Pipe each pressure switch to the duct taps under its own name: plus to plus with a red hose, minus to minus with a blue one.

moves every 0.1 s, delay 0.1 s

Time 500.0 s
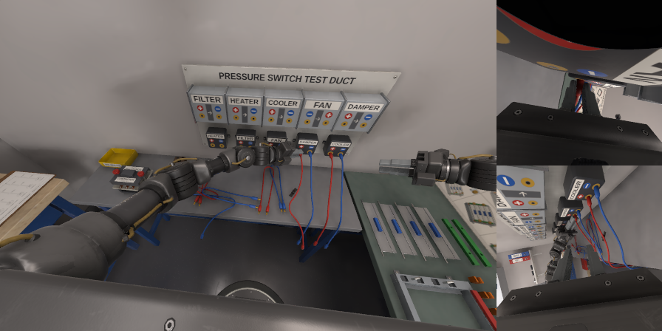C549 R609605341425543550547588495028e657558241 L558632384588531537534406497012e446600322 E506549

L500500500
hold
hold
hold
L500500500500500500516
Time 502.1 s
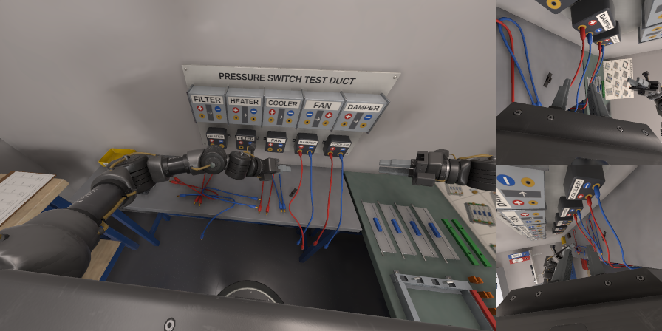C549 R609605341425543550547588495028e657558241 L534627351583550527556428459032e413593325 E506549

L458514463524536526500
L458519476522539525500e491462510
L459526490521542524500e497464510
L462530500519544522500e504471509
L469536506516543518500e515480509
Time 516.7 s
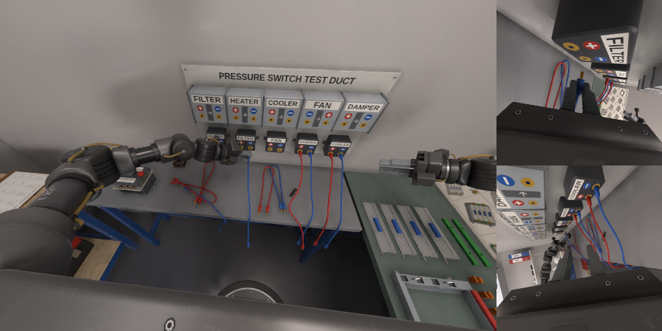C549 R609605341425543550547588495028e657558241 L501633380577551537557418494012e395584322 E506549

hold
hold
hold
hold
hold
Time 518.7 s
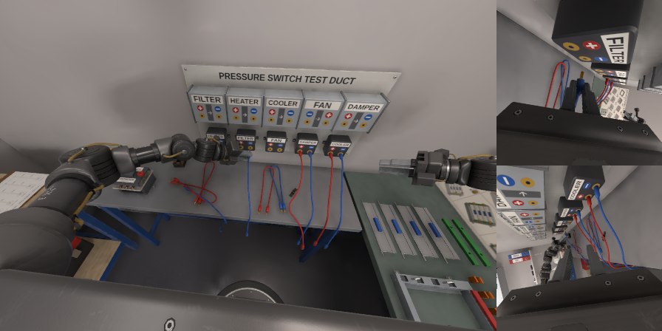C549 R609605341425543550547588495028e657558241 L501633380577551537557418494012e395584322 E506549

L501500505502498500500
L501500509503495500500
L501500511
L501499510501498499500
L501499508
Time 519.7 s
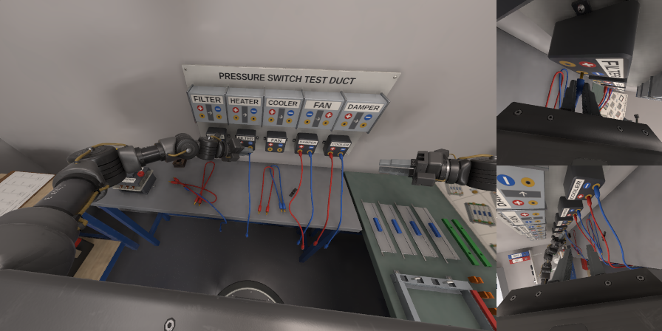C549 R609605341425543550547588495028e657558241 L502633387576550542557418493012e398585323 E506549

hold
hold
L500499506
hold
hold
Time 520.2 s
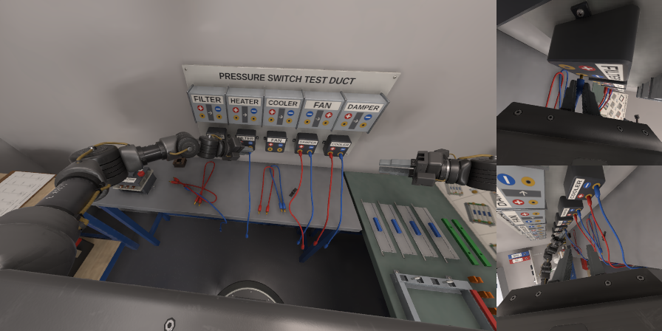C549 R609605341425543550547588495028e657558242 L502633388576550542557418493012e399585324 E506549

hold
hold
hold
L501499510
L501499515
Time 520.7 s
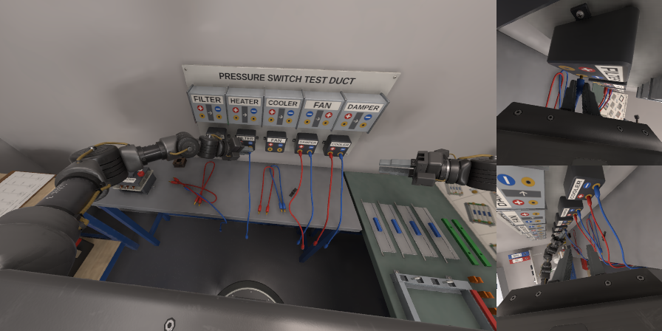C549 R609605341425543550547588495028e657558242 L502633388576550542557418493012e399585324 E506549

L502499520
L502499525
L503499527
L502499527
hold
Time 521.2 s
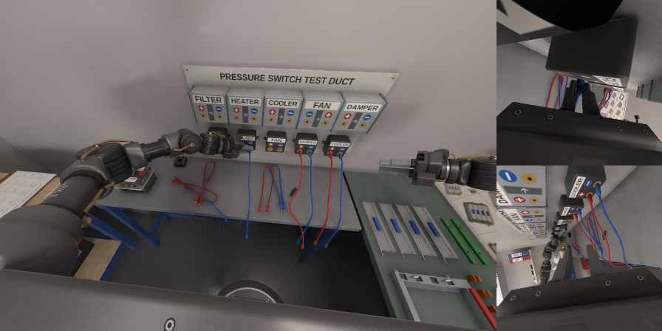C549 R609605342425543550547588495028e658558244 L503633392577551539557418493012e403584327 E506549

L502499524e507497504
L501499517e500497501
L501499509
L500499503
L500499498
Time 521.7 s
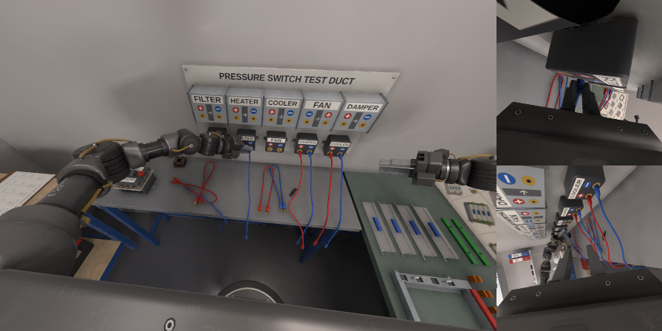C549 R609605341425543550547588495028e657558242 L502633390576551540558419494012e401583325 E506549

L500499498
hold
R499499499 L499499498
hold
hold
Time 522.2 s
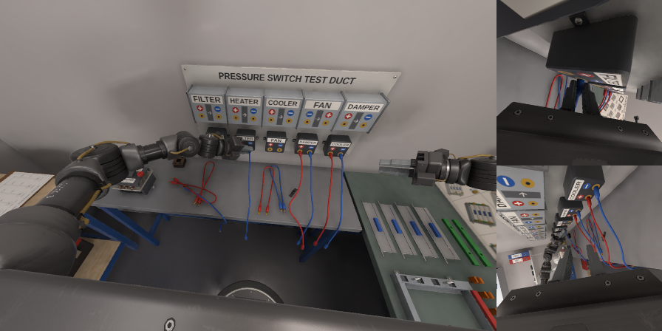C549 R609605341425543550547588495028e657558241 L502633389576550542557418493012e399584323 E506549

L500499499500500500500
hold
hold
hold
L500500500
hold
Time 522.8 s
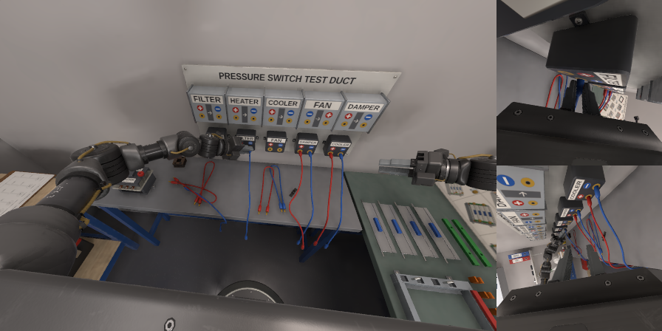C549 R609605341425543550547588495028e657558241 L502633389576550542557418493012e400584324 E506549

hold
hold
L500500500500500500516
R500500500
hold
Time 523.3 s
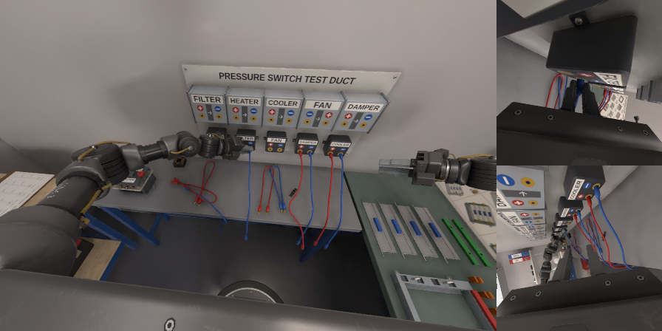C549 R609605341425543550547588495028e657558241 L502633390576550542557418493012e400584324 E506549

hold
R500499500 L499499498
R499497499501500499500 L494495494
R497494499502498498500 L487491488501500500500
R492493498504495494500 L479485478503501501500
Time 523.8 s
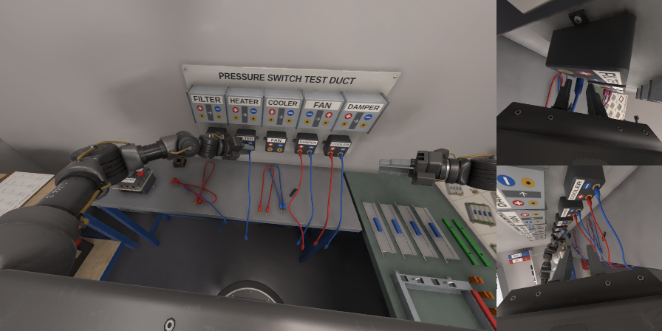C549 R609605341425543550547588495028e657558241 L501632388576550542557418493028e398584323 E506549

R485494498506492490500 L475481467508504504500
R476498498508488486500 L476480460520510511500
R469503497509485484500 L480481458532516518500e466483484
R462509497511482482500 L485483459539519523500
R457513497511481482500 L488484462541520525500
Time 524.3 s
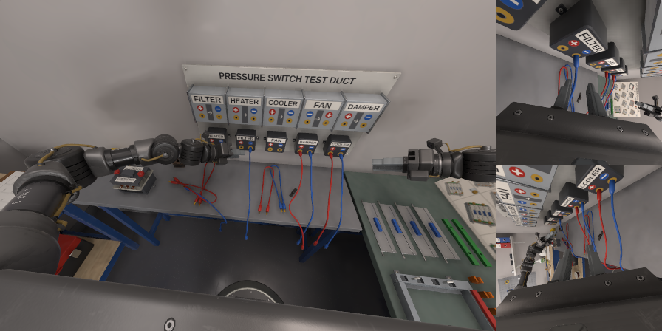C549 R600603340426551543562577514028e657556246 L491623372574549546566433466028e382579316 E506549

R454515497512479482500 L489487466541521526500
R454517496511479483503 L489490472541520527508
R453519496511478484500e487498537 L489495477541520529500
R453519497510478485500 L489501481540520530500
R454520497510477485500 L489506483540519531500
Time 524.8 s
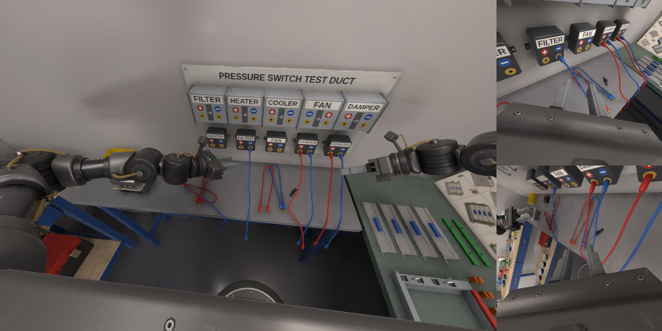C549 R577612339431566529570550551029e652557261 L484617356570546555559509419036e372576309 E506549

R456521496509477486500 L488511484539518531500e490517484
R457520496509476488500 L486515482538518531500e490520481
R459519497508476489500 L485518481536517531500
R461519497508477490500 L483521478534516530500
R462519497508477490500 L483524476532515530500
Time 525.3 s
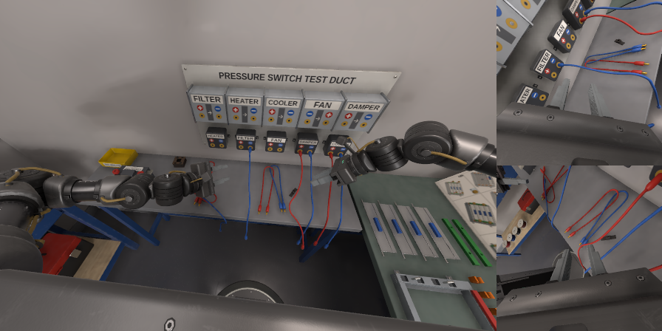C549 R555622337439578514550525583031e641557283 L478623347565542563508579439036e367584300 E506549

R464519497507476491500e464497540 L481527474531514530500
R465518497506474491500 L481530472531514530500
R466519497506473492500 L480533470531513531500
R466520497506471493500 L478538468532513533500e497528460
R467520497506468493500 L478542466532514535500
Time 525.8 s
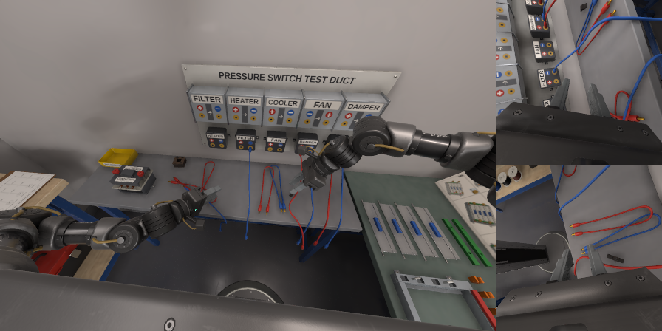C549 R537631336449586499511508599031e622557303 L468637334560539570453588491036e363600282 E506549

R469520498505467494500 L479545467531513536500
R471520498504466495500 L481549470530512535500
R474519498503465496500 L483556475529512535500
R477518498503464497500 L485562482526511533500e516525483
R479519498501464499500 L488570490523510531500e524529490
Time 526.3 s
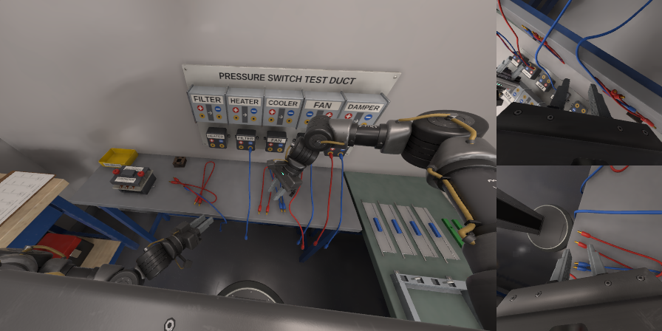C549 R521642334464591480454502589031e595556318 L458661318554535577417536542036e364612264 E506549

R483518499500464500500 L490574497520508527500e531532493
R487517500499466501500 L492577502516506523500
R490516500498469502500 L495576507512504518500
R493515499498473502500 L497573510507502512500
R495514499498478502500 L500566513503501506500
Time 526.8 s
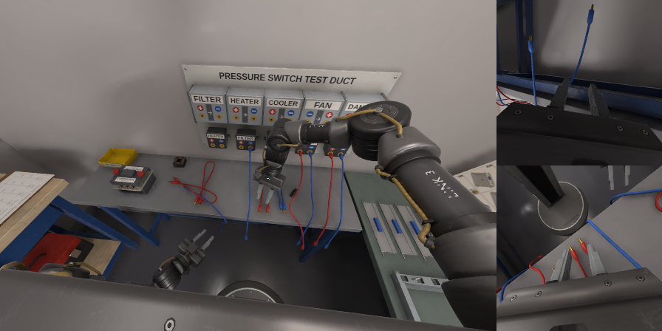C549 R513651334482591462411501546031e567556323 L454699317550531581420482557036e382629259 E506549

R497514499498485502500 L501555514e555528488
R498514500499491501500 L502543513
R500511500 L502530509
R500507499 L502516507
R501504500 L500508504
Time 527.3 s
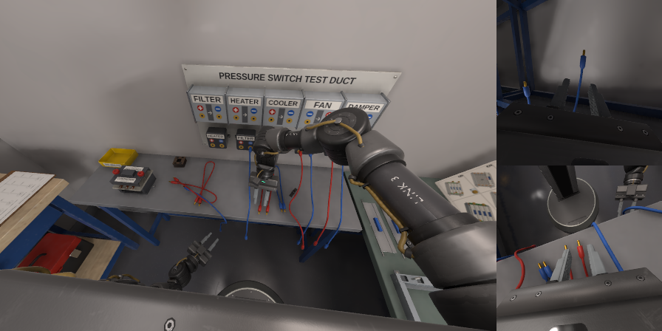C549 R511658334490589456403500523031e553560322 L455724323550530581421477557036e409643254 E506549

R500502500
L499501501
hold
hold
R501508500501499500500 L499505502496500499500
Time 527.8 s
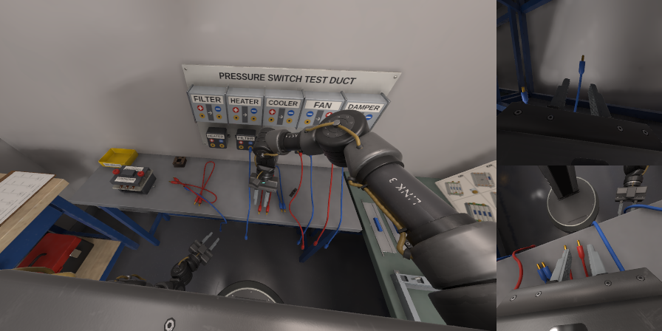C549 R511659334490589456403500523031e553561322 L455726324550531581421476557036e413644254 E506549

R501516501503498500500 L499510506492499498500
R500521500503498500500 L502514514491499497500
R500519501 L507515520493499497500
R500515500501499499500 L512514524
R501510500 L513512523498500500500
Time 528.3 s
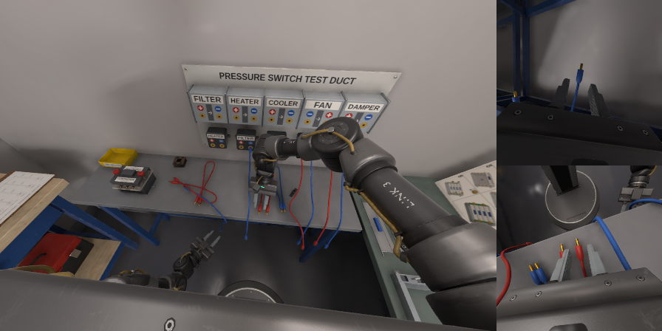C549 R511666334491591459402499521031e552565321 L456731329550537578420485558036e417644258 E506549

R500506500 L511510516
Re500507498 L507507509
L504503504
L501501502
hold
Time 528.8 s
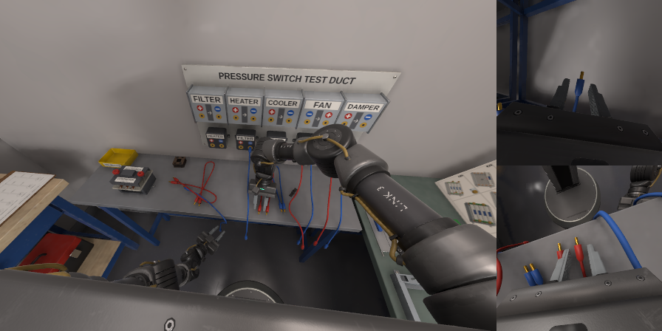C549 R511669334491591459402500521031e549569320 L460735336550538578420486558036e434644265 E506549

hold
hold
R500500500500500500469 L500500500500500500464
hold
hold
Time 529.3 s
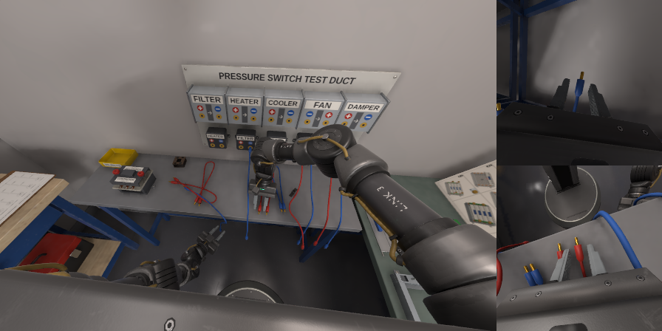C549 R511669334492591459402500521028e549569321 L460735336550539577420486559036e434644265 E506549

hold
hold
hold
hold
hold
R500497500 L498494497e480502491
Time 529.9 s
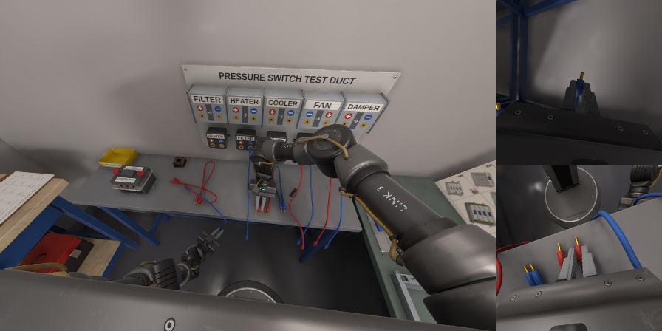C549 R511669334492591459402500521012e550569321 L460735336550539577420486559012e434644265 E506549

R500494500 L498488492e455501485
R500489501 L498481483500500499500e435496486
R500486501 L498476478e434490490
R501483502501501501500 L497473476500500498500e441487493
R502480503501504502500 L499464476497499494500e443483494
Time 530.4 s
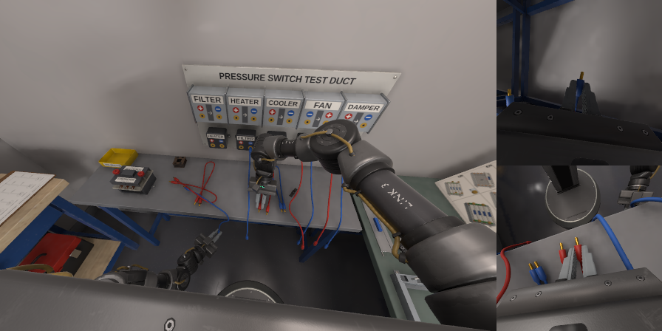C549 R511665334492591460402500521012e551566321 L460728330550539578420487558012e413642260 E506549

R502476505502507503500 L499455475494497491500
R503473507503510505500 L499445477492496487500
R503469509504517509500 L499436479489495482500
R503464512505524512500 L499428482485493477500
R504463514504527515500 L501426488482491473500
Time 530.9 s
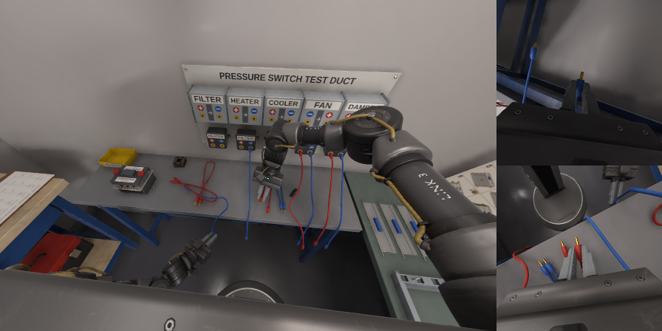C549 R513651338476592468409490539012e568559323 L458702318552540575415512552012e384630257 E506549

R505463514503529517500 L502427494479490470500e461465502
R505465513502529518500 L502433500476489467500e467466507
R503465513501528519500 L502441504473487464500e473469509
R503466512499527520500 L502453508470486463500
R503465512498526522500 L502464511468486463500
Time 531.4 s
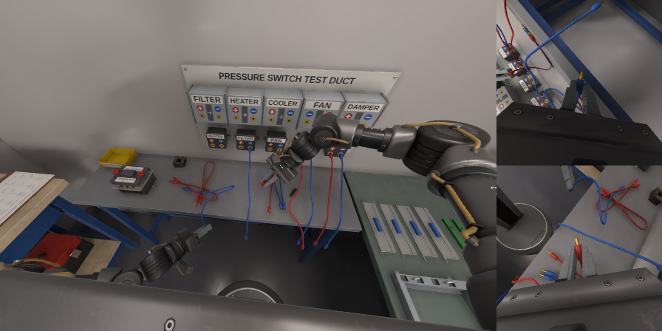C549 R514633345440579493445465576012e602561315 L458669316559540570432571517012e363613258 E506549

R504465511497525523500 L502474514467486463500
R503464511496524524500 L503480515465485463500
R503462510494523525500e531522471 L503485516463485464500
R502460509494521525500 L502487517463485466500
R502458509494519525500 L501487518463486467500
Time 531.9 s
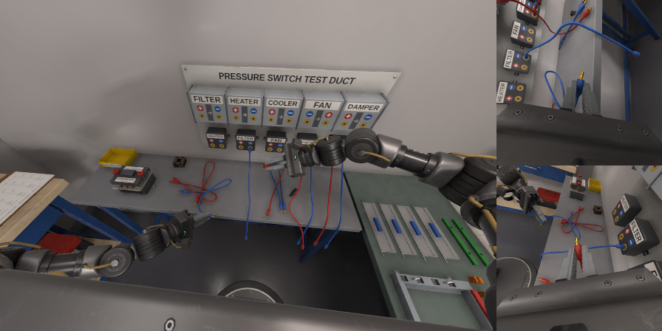C549 R516614350416550520498460592012e623572300 L459657323568540562490588454012e357603264 E506549

R502455509494517526500 L502485519462486468500
R503452510494514526500 L503482520460485469500
R503450510495512524500 L503479521460485470500e497484518
R502448510495510522500 L503476523459485471500
R501446509495509520500e502502497 L503474524458486472500
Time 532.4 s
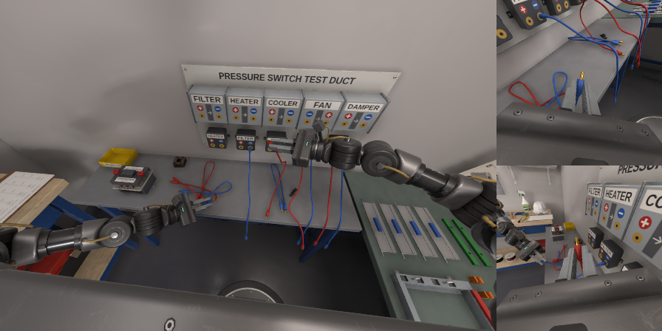C549 R517590355410515541537478590012e630581289 L461648334575540553544530415012e356596271 E506549

R501446509496507518500e499497502 L503473526459486473500
R501445509497506516500 L503474529458486474500
R502445510498504514500 L504476533457486475500
R502447509498503511500 L506478537457486476500
R501451509499502508500 L506483543457486477500
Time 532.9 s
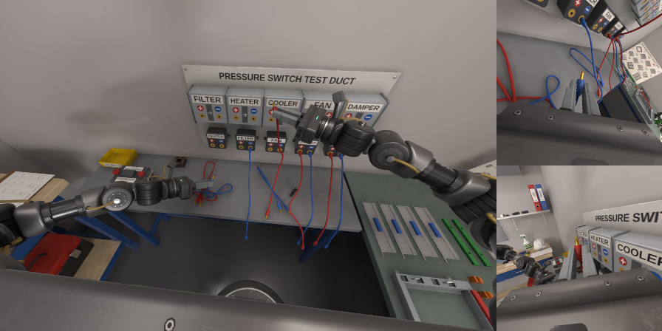C549 R518562360414492550550496586012e630581290 L463636348581539543558448437012e357590281 E506549

R500456507499502505500 L506488549458487479500
R501463506500501503500e498479509 L506494554463488483500
R501469505 L507498554471491487500
R501477504 L506501549484495493500
R501483502 L505503539
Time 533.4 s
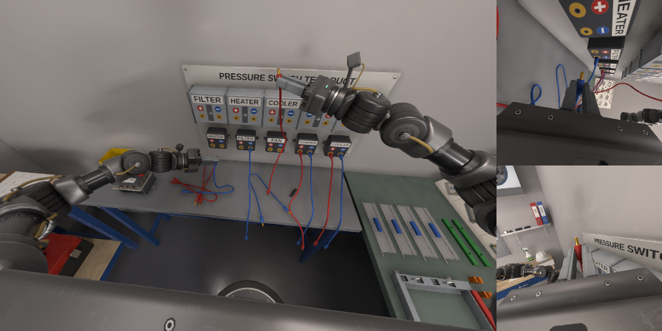C549 R519543363415487551552500585012e628572295 L466632374586538535542410494012e369592297 E506549

R501488501 L502502526
R500491501 L501501513
R499494500 L500501506
hold
hold
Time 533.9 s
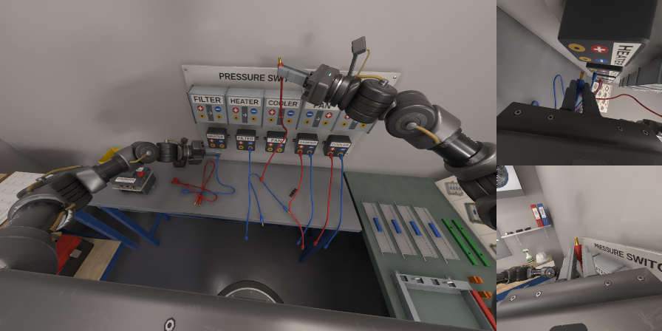C549 R519538364415487551552500586012e628568296 L467633384586538535542409496012e377593305 E506549

hold
hold
hold
hold
hold
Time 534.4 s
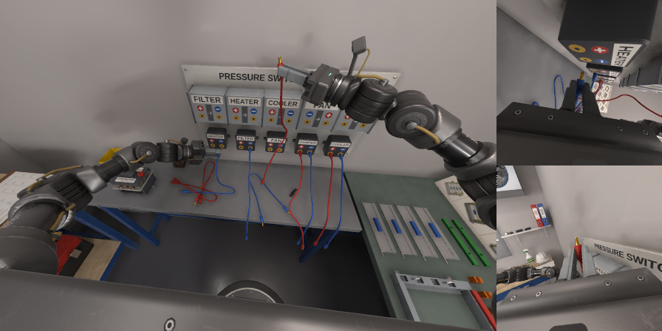C549 R519538364415487551552500586012e628568296 L467633384586538535542409496012e377593305 E506549

hold
hold
hold
hold
hold
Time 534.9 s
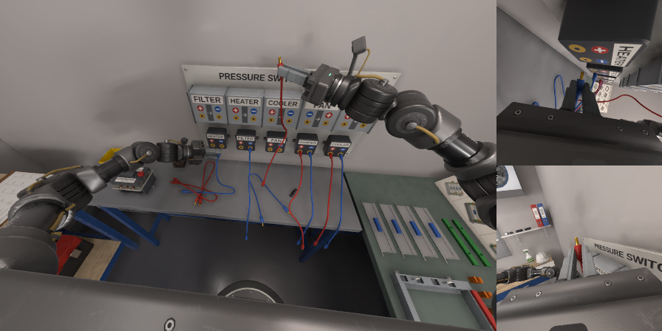C549 R519538364415487551552500586012e628568296 L467633384586538535542409496012e377593305 E506549

hold
hold
hold
hold
hold
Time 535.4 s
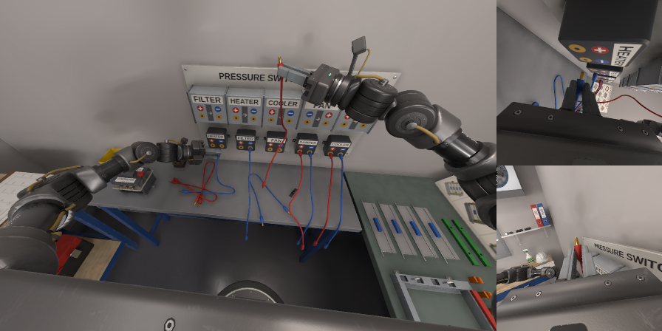C549 R519538364415487551552500586012e628568296 L467633384586538535542409496012e377593305 E506549

hold
hold
hold
hold
hold
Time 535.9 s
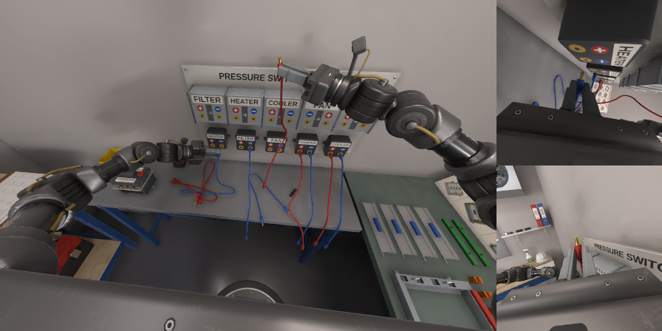C549 R519538364415487551552500586012e628568296 L467633384586538535542409496012e377593305 E506549

hold
hold
hold
hold
hold
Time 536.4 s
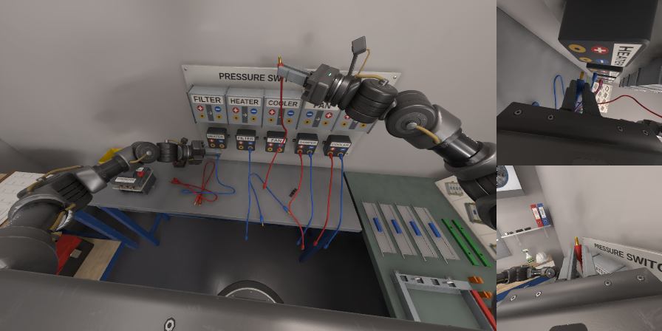C549 R519538364415487551552500586012e628568296 L467633384586538535542409496012e377593305 E506549

hold
hold
hold
hold
hold
